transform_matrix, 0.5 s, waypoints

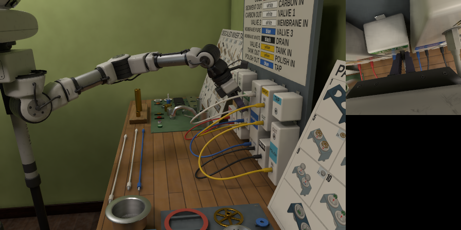R 959 33 196, 54 0 -84, 0 -100 0, 11. Base. Camera 659 -950 505, 5 95 -31, 100 -6 -4
matrix: 0.839 0.002 0.545 0.959 0.001 -1.000 0.002 0.033 0.545 -0.001 -0.839 0.196; gripper: 0.011
base: 0.000 0.000 0.000

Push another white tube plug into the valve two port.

matrix: 0.834 0.011 0.552 0.957 0.009 -1.000 0.007 0.033 0.552 -0.001 -0.834 0.197; gripper: 0.026
